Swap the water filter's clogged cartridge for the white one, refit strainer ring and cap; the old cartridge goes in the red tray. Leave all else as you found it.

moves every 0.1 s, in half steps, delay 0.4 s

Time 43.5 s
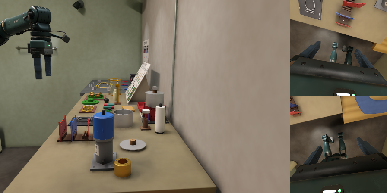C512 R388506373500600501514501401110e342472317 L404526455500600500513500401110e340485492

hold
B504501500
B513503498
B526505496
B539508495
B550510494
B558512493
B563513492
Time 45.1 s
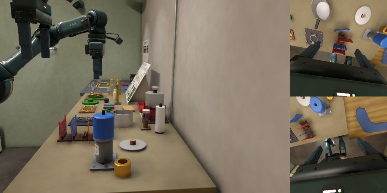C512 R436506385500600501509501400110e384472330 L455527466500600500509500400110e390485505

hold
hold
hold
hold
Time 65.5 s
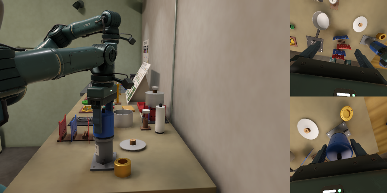C512 R468559408500600500467500406074e433512342 L465526468500600500508500400110e403485508

R500500500502604500500
R500500500500604500500e493480504
R500500500500604500500
R500498500500604498500
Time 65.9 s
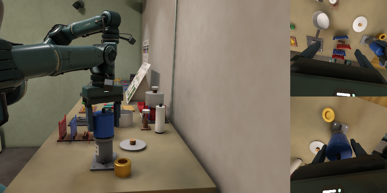C512 R468559407500600499411500454074e432508342 L465526468500600500508500400110e403485508

R500500500500604500500
R500500500500604500500
R500500500500604500500
R500500500500604500500e489476506
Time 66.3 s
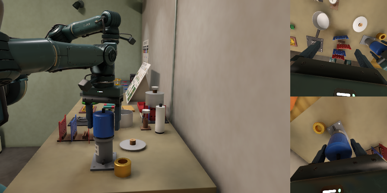C512 R468559407500600500404500527074e431505342 L465526468500600500508500400110e403485508

R500500500500592498500
R500500500500574498500
R500500500500546500500
hold
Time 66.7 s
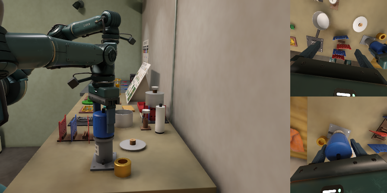C512 R468559407500600500440500580074e430502343 L465526468500600500508500400110e403485508

R500500500500504500500
R500500500500500500460
R500500500500500500460
R500500500500500500460
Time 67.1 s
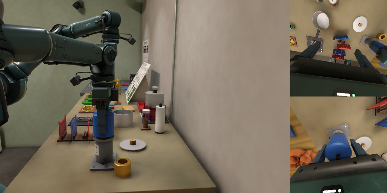C512 R468559407500600500499500600074e428499344 L465526468500600500508500400110e403485508

R498500500500500500460
R500500500500500500490
R500500500500490500490
R500500500500474500490
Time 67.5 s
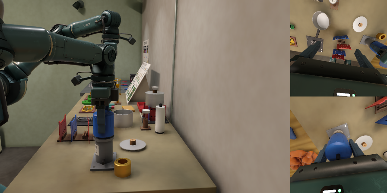C512 R468559407500600500501500600062e428499344 L465526468500600500508500400110e403485508

R498500500500448500500
R498500500500418500500
R498500502500400500500
R500500500500394502500
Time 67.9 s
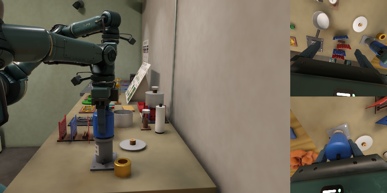C512 R468559407500600500499500600061e428499344 L465526468500600500508500400110e403485508

R500500500500394502500e506512499
R500500500500394500500
R500498500498394500500
R500498500498394500500
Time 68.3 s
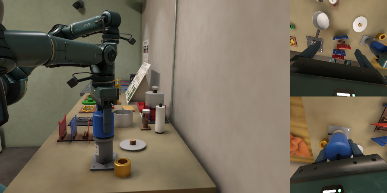C512 R468559407500600500449500586061e429502343 L465526468500600500508500400110e403485508

R500498500498394500500
R500498500498394500500
R500498500498394500500
R500498500498394500500e505508503
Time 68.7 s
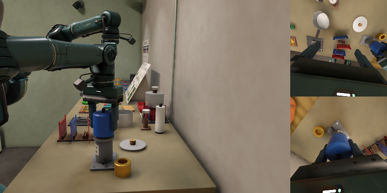C512 R468559407500600500404500527061e431505342 L465526468500600500508500400110e403485508

R500498500498394500500
R500498500498394500500
R500498502498392500500
R500498502498392500500
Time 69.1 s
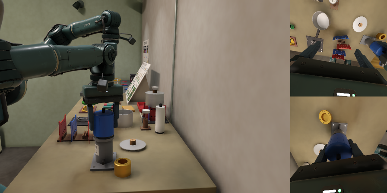C512 R468559407500600501412501453061e432509341 L465526468500600500508500400110e403485508

R500498502498394498500e503506504
R500498502498394498500
R500498502498394498500
R500500502500394500500
